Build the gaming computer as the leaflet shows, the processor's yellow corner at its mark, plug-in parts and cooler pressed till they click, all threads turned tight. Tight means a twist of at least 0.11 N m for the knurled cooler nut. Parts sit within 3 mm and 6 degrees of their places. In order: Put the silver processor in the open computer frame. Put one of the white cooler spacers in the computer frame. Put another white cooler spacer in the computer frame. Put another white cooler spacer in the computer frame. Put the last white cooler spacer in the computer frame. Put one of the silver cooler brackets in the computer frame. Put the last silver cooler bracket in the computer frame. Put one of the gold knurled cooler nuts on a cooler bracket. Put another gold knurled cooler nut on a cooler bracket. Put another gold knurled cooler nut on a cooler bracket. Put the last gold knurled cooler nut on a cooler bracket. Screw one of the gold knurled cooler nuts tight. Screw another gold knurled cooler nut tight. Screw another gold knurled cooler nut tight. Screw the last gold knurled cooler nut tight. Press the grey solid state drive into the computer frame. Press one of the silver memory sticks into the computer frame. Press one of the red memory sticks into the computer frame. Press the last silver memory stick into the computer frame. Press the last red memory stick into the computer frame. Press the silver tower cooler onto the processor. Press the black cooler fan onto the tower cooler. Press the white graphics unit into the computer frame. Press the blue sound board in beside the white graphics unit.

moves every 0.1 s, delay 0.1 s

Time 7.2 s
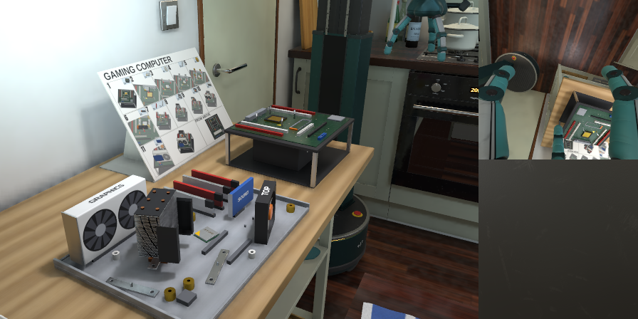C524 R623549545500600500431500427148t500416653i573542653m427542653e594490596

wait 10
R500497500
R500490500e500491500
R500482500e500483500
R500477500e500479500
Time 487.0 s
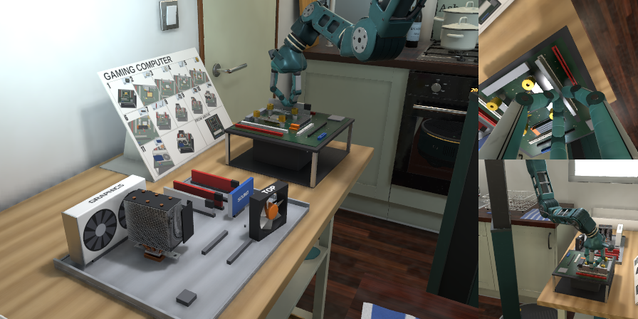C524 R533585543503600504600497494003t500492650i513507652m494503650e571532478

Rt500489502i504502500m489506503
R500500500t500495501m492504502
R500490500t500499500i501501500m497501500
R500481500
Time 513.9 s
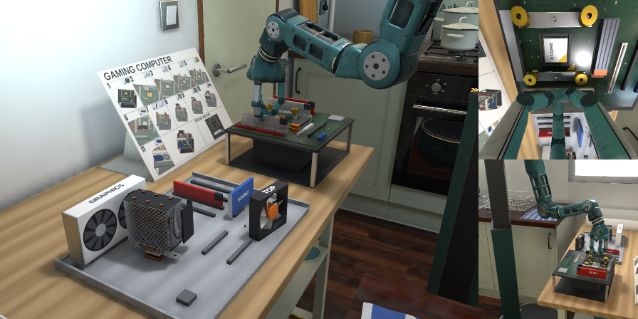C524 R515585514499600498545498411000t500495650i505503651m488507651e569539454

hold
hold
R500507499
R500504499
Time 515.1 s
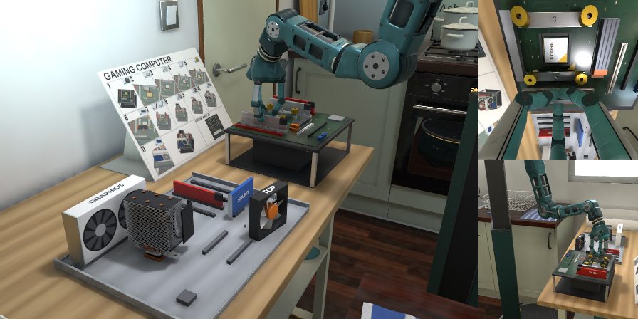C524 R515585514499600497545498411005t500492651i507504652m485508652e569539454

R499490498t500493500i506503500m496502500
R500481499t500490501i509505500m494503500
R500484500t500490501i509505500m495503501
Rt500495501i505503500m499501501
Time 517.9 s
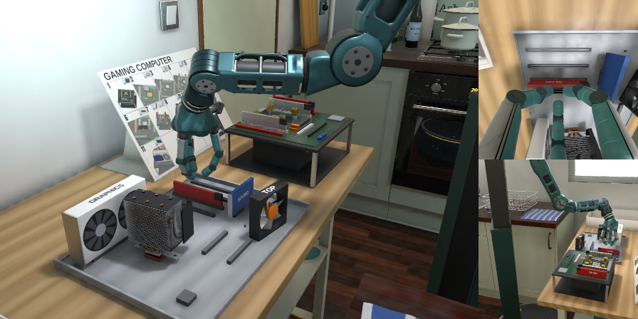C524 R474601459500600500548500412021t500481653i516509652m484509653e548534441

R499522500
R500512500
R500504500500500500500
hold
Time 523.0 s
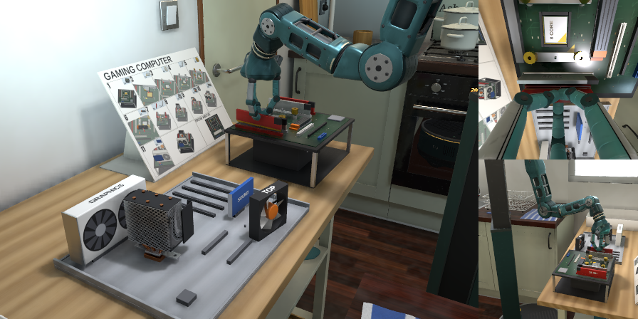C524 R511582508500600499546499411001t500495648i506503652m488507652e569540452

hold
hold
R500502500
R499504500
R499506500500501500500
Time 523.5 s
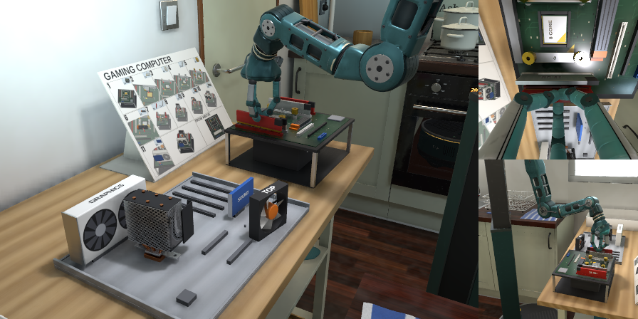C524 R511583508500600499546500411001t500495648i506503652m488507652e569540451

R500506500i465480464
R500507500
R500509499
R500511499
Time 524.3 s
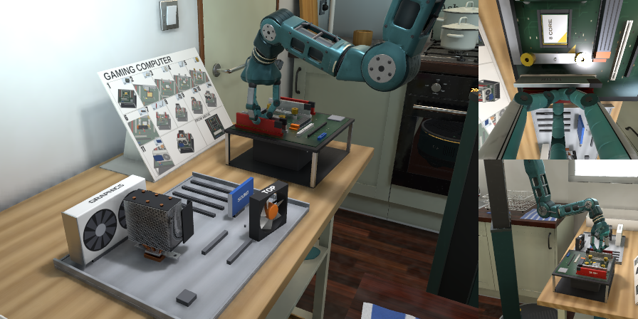C524 R511585508499600500545501411000t500495648i506503651m488507652e569540451

R500513499499500499500
hold
hold
R500508499
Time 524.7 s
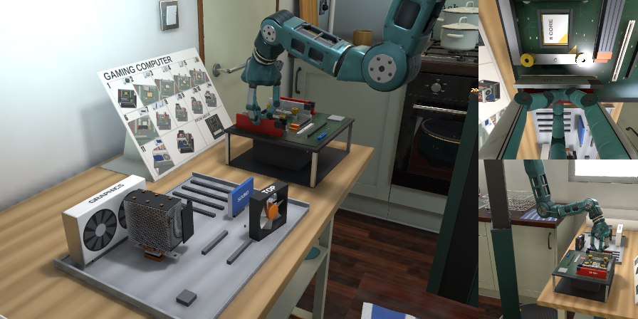C524 R511585508499600500545501411000t500495648i505503651m488507652e569540451

R500503498
R500500498
R500498499
R500497499
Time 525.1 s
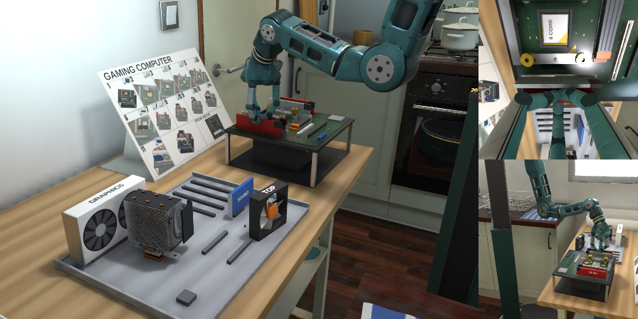C524 R511585508500600499545500411000t500495648i506503651m488507652e569540451

hold
hold
R500500499t500512493i480488485m522487486
R500501499t500499500i499500500m501500500
R500502498i501500500m499500500
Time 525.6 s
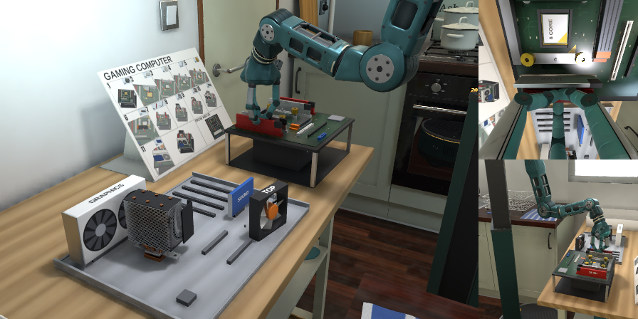C524 R511585508500600500545500411001t500494649i506503652m487507652e569540451

Rt500499500i501501500m499500500
Rt500499499i501501499m500500499
R499500499t500498499i502501499m499501499
R500491499t500492501i508505499m497502499
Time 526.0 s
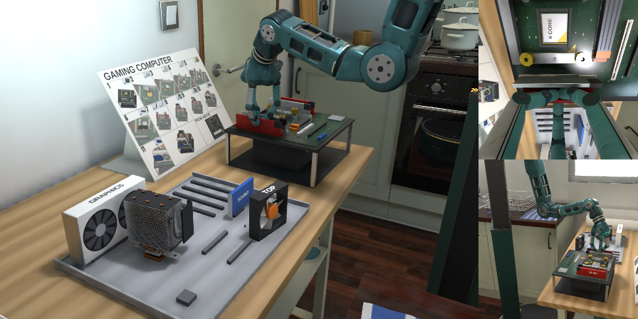C524 R511585508500600500545500411006t500492649i508505652m485509653e569540451

R500482499t500489503i509505500
R500485500t500489504i508505501m499501500
R500494500t500496502i503502501m501500500
Rt500500501i500500501
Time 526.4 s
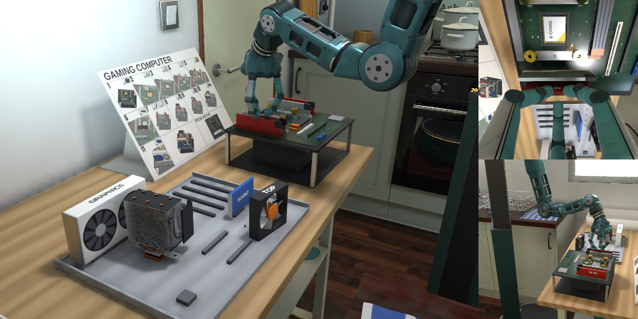C524 R511580507500600500545500411023t500480652i517510652m483510652e569540452

hold
R499499499t500496500i503502500m496502500
R495491490500498500500t500490500i508505500m491505500
R489485478500495500500t500485500i513508500m487507500
R480488461500491500500t500483500i515509500m485509500
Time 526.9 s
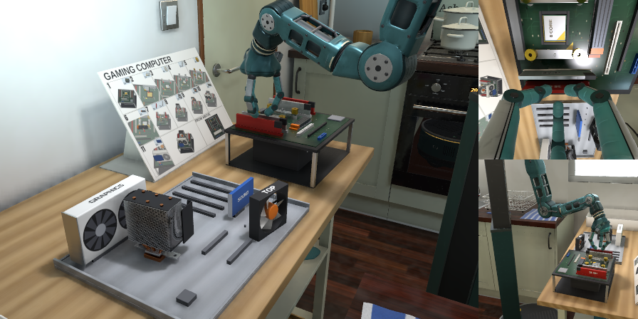C524 R510579506500600499546500411029t500477652i519511652m480511652e568540451

R473496447500487500500t500486500i513508500m487508500
R470501440500483500500
R470502439500481501500
R470501439500478501500
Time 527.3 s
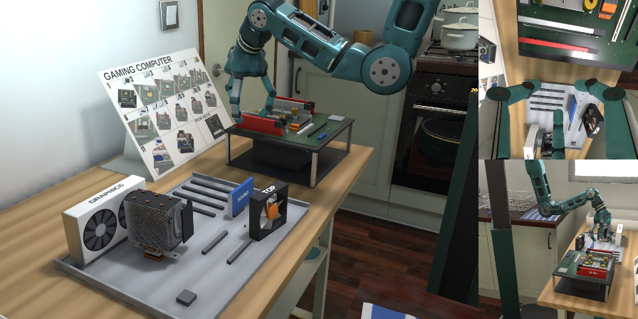C524 R500576486500600500561500421065t500459652i535520652m465520652e567540446

R470501439500477500500
R470500439500475500500
R469500439500474501500
R469501440500475501500
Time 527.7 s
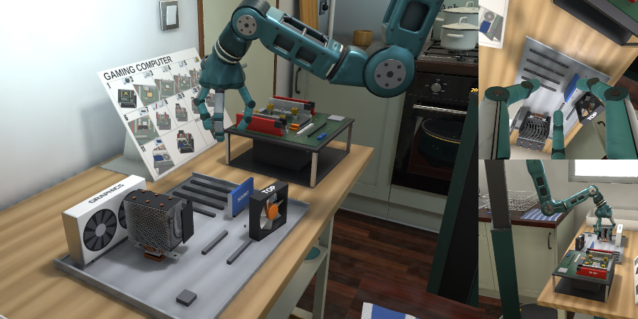C524 R487576461500600502584501445068t500458652i536521652m463521652e564540442

R470501439500475500500
R470501439500476500500
R469501440499478500500
R467503441499480500500
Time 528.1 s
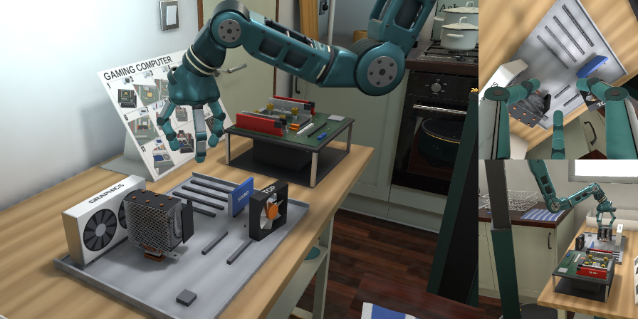C524 R475576435499600503598501478068t500458652i536521652m463521652e555537436

R467506444498482500500
R471508453498486500500
R477508465498490500500
R486505482
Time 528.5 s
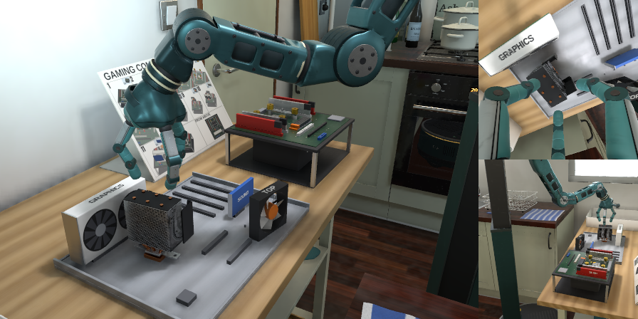C524 R462579413500600501600500504068t500458652i536521652m463521652e543531428

R495502495
hold
hold
hold
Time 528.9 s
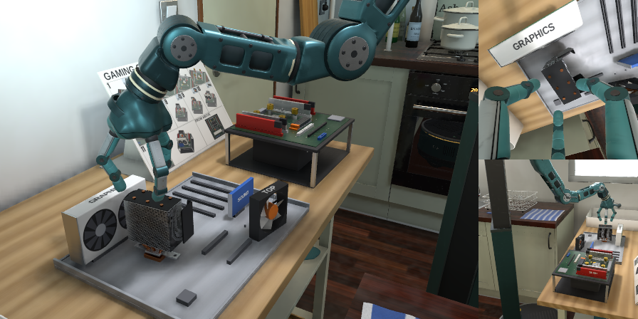C524 R458580408500600500600500508068t500458652i536521652m463521652e539528426

R500513499
R500526499
R501528499
R501519500
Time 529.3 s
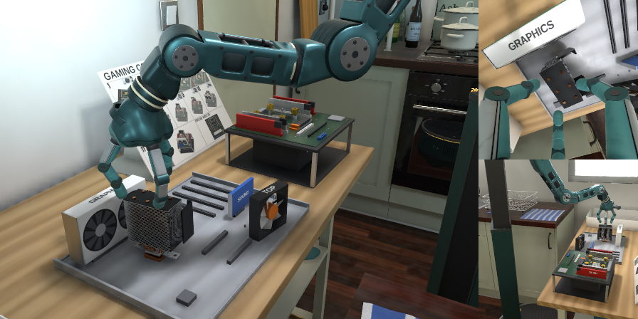C524 R458585408500600500600500508068t500458652i536521652m463521652e540529427

R501509500
R500503500
hold
R500500500
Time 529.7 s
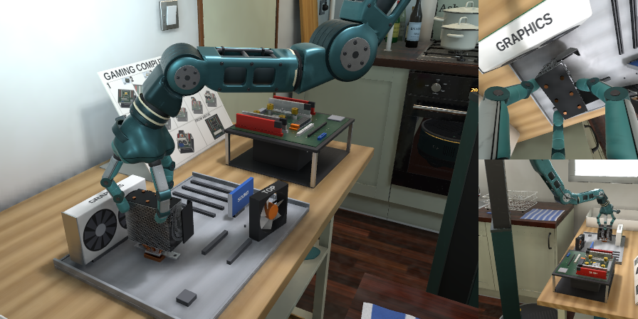C524 R458590408500600500600500508068t500458652i536521652m463521652e540529426

Rt500502500i498499500m502499500
Rt500505500i496498500m504498500
Ri496498500
Rt500505500i496497500m504498500
Rt500499500i500500499m504498500
Rt500499500i500500499
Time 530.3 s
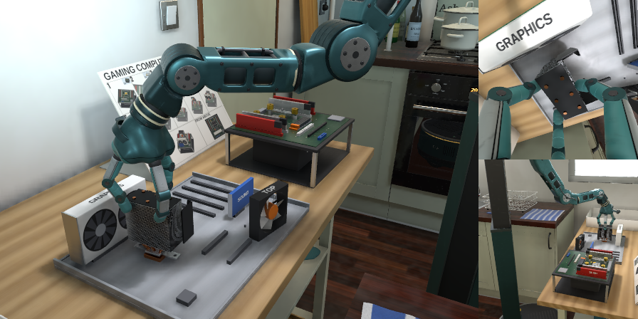C524 R458590408499600500600501508060t500462652i534520653m467519652e540529427

Rm504498500
Rm504498500
Ri500500501m504498500
Rt500513497i485491496m515491495
Rt500526491i469482487m530483485
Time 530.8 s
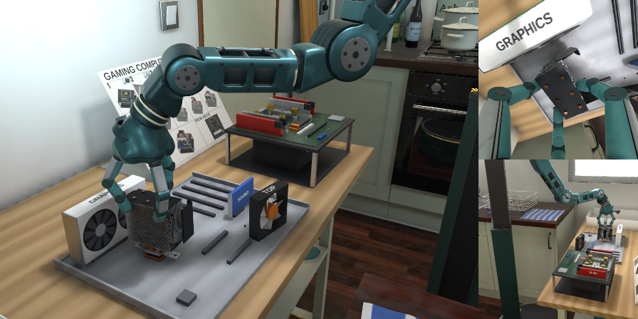C524 R458590407500600500600500508059t500461652i535520652m470517653e540529427

Rt500534484i458476475m538478474
Rt500527487m535480477
R499499499t500520490m530483480
Rt500514493m525485483
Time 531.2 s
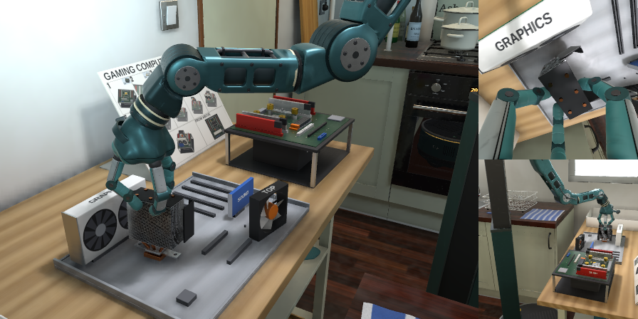C524 R458591408500600500600500508039t500481646i538522652m483510647e540529427

R499499498
R499499498
R498499497
R498499497
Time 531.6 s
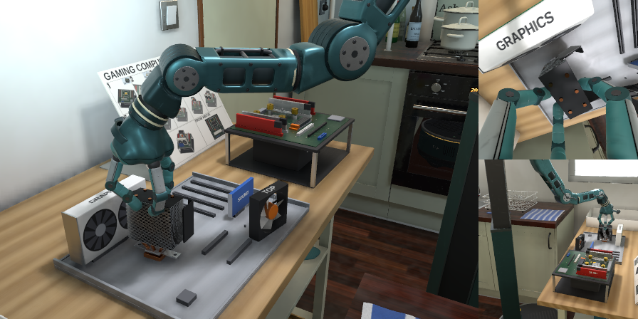C524 R458591407500600500600500508039t500481647i539522652m483510648e539528426

R499499497
R499499497
hold
hold
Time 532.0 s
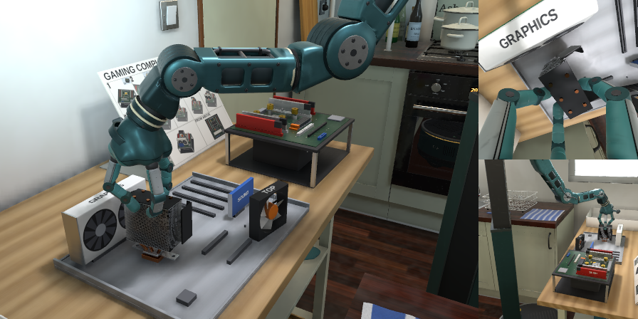C524 R458591406500600500600500508039t500481647i539522652m483510648e539528426

hold
hold
hold
R500498500
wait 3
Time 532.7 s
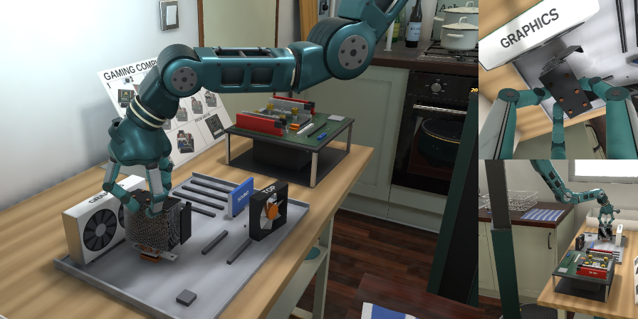C524 R457591406500600500600500508039t500481647i539522652m483510648e539528426

R501484501500501500500
R503469505500502500500
R510461520500506500500
R519463538500510499500
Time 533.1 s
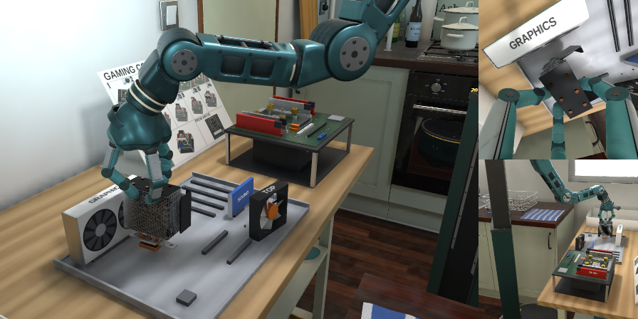C524 R458583407499600500600501505039t500481647i539522652m483510648e539528426

R525468551500514499500
R527475557500516499500
R529479559500519498500
R528479559500520498500
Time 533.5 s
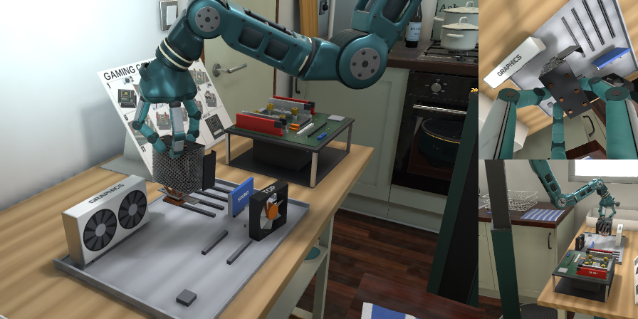C524 R468571428499600499599500485039t500481647i539522652m483510648e547534433

R528479558500522498500
R528480558500524498500
R528480558500526498500
R529479559501527497500
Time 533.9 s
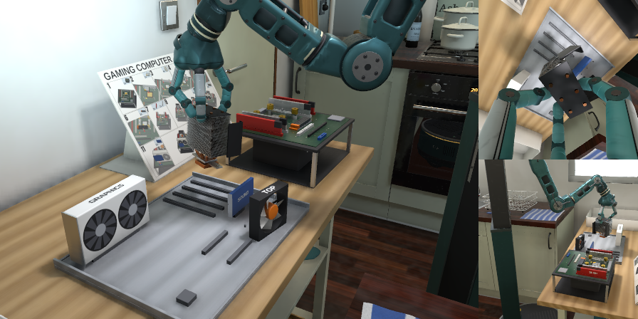C524 R480562452501600497589498454039t500481647i539522652m483510648e553536440

R528479559501527497500
R528479559501527498500
R528479559501527498500
R528479558501527497500
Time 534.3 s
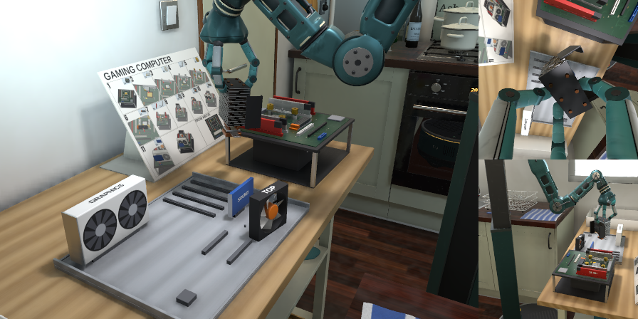C524 R492554476502600497565497424039t500481647i539522652m483510648e553536447

R528478558500527497500
R528478559500526497500
R528479559501524497500
R528479559501522497500
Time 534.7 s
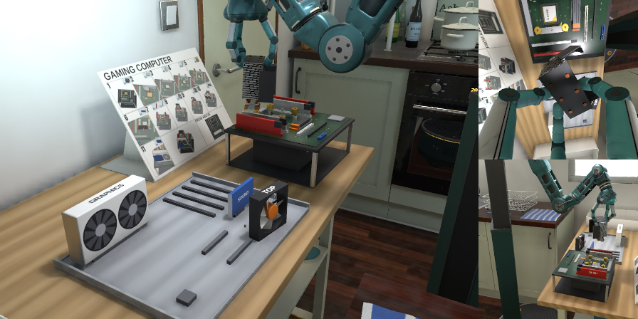C524 R504546500503600495533494406039t500481647i539522652m483510648e550532459

R529481558501520498500
R528488557501518498500
R525510549501516498500
R519532538501514498500
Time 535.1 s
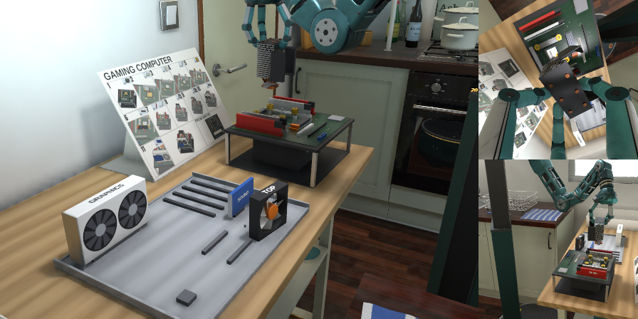C524 R515540523505600495505494400039t500481647i539522652m483510648e548526473

R511541521501509499500
R504537507501505499500
R500523499501502500500
R499508498501501500500
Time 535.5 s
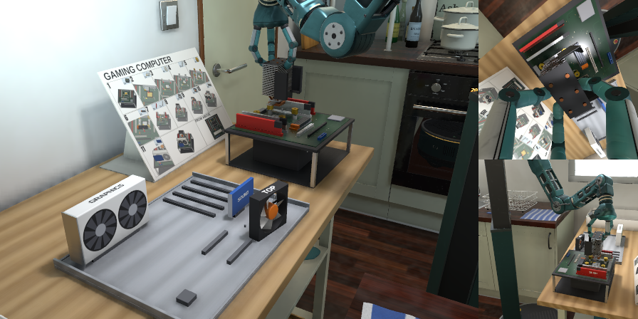C524 R520556531505600494493495400039t500481647i539522653m483510648e553528474

hold
hold
R500507501
R500514501499500500500
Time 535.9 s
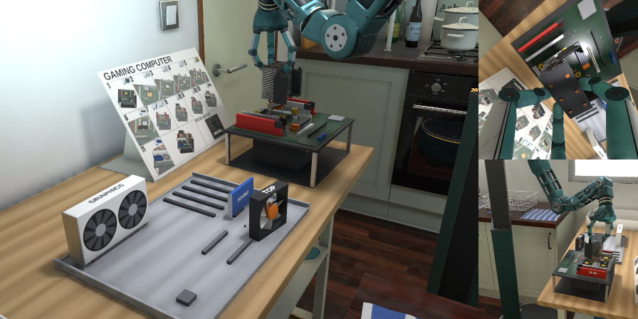C524 R519557531505600495493496400039t500481647i539522652m483510648e554529473

R501511500
hold
R500499499
hold
hold
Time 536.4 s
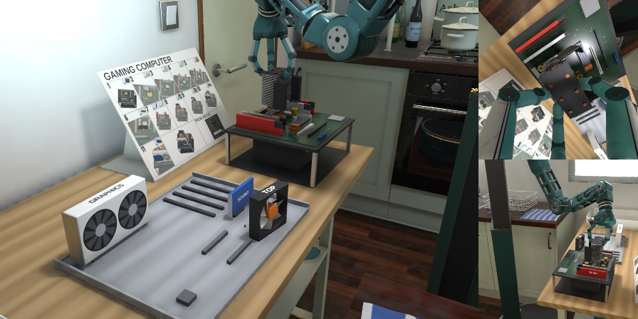C524 R519561531505600494493495400039t500481647i539522653m483510648e555530472

hold
hold
R501499500
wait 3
R500501499
R500503499500500499500
R500505499
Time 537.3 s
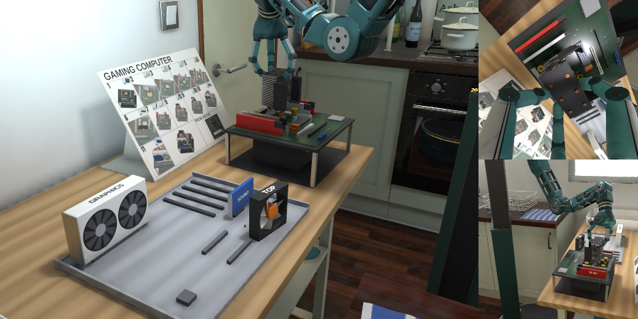C524 R519562531505600494493495400039t500481647i539522653m483510648e555530472

R500505500
R500505500
R500505500
R500507499
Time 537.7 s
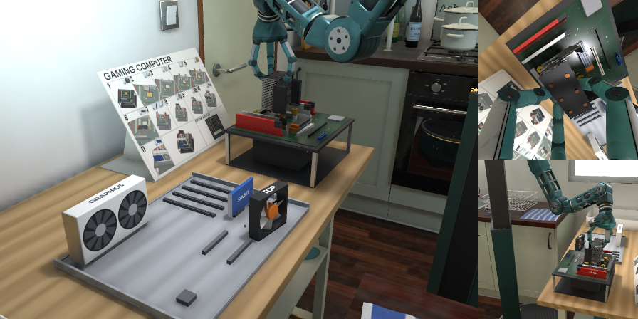C524 R519564531505600495493495400039t500481646i539522652m484510648e555530471

R500509500
R500512500
R500513499
R500513499
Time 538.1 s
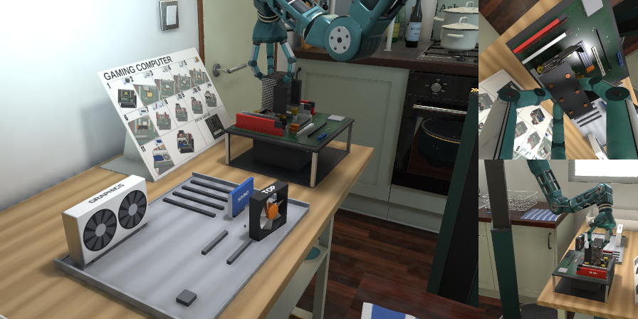C524 R519564532505600495493495400038t500482646i539523652m484509647e555530472

hold
hold
R501506499
R501501499
R501496499
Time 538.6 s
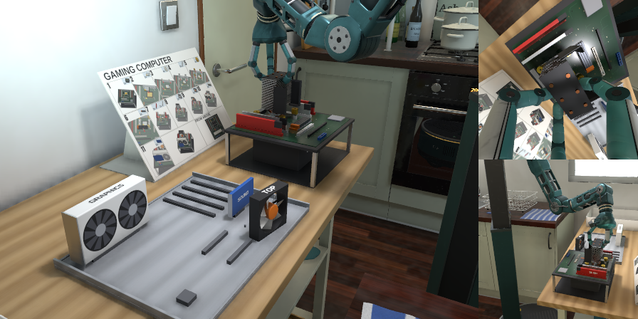C524 R519564532506600494493495400037t500483646i539523652m484509647e555530472

R501493499
R501492499
hold
hold
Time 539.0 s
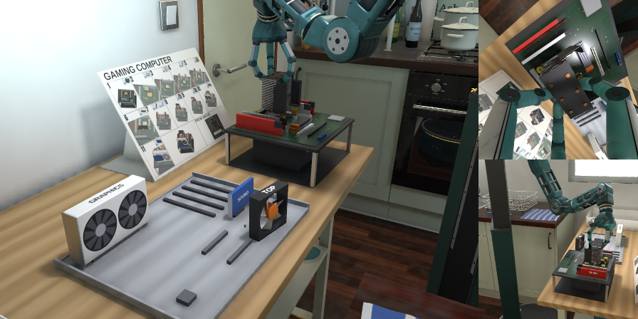C524 R519564532506600494492494400037t500482646i539523653m484509648e555531471

R501498498t500508495i456475478m520488485
R502500498t500495502i472484491m504498497
R502501498t500478506i493496499m483510504
R502501497t500472506i501500500m476514505
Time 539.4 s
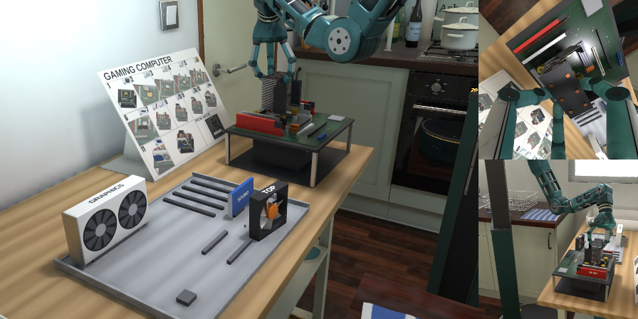C524 R519564532505600495492495400040t500480647i539523653m484509648e556531471

R502501497t500474504m473515504
Rt500488501i503502500
R501501500t500498500i502501500m495503500
R501501499m501499500
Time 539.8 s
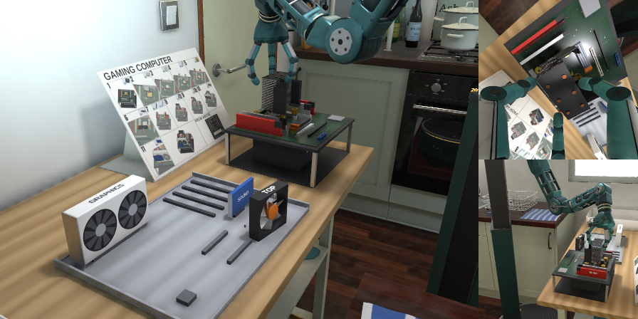C524 R520564531506600494493495400079t500452653i540523652m457525652e556531471

hold
R502499498
R502492499
R501485500
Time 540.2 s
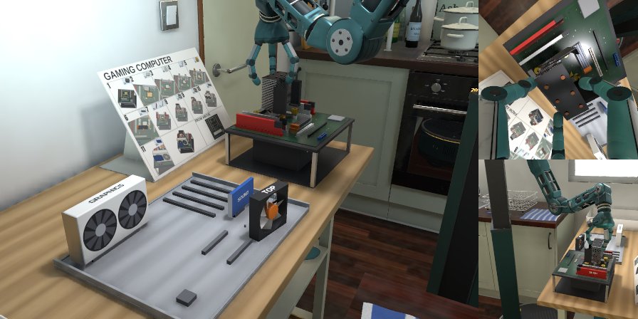C524 R521564530506600494493495400077t500453652i540523652m459523653e556531470

R499482500
R499483500
R500489500
hold
